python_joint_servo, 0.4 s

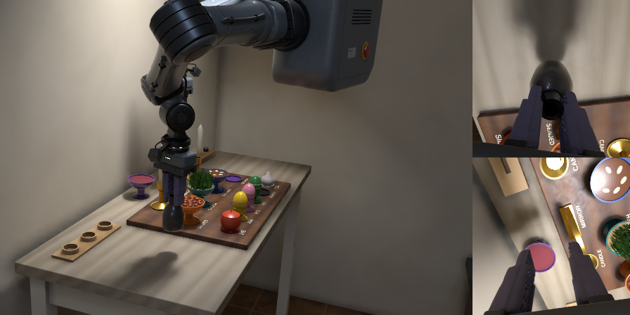R joints 102 -3 -112 86 -69 14 84, 449 61 252, 0 0 -100, -100 -8 0, 38. L joints 74 99 -114 140 -60 -27 30, 179 390 147, 0 0 -100, 100 -5 0, 23. Torso joints 667. Base. Camera -577 1336 634, 50 -81 -30, -84 -54 7
right.servo_j([1.785, -0.049, -1.948, 1.501, -1.202, 0.238, 1.468])
right.gripper.move(0.038)
left.servo_j([1.296, 1.725, -1.989, 2.444, -1.047, -0.479, 0.525])
left.gripper.move(0.023)
torso.move(0.667)
base.move(0.000, 0.000, 0.000)

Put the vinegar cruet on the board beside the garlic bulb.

right.servo_j([1.776, 0.097, -2.016, 1.489, -1.166, 0.237, 1.275])
left.servo_j([1.362, 1.443, -1.866, 2.424, -1.241, -0.391, 0.871])
left.gripper.move(0.018)
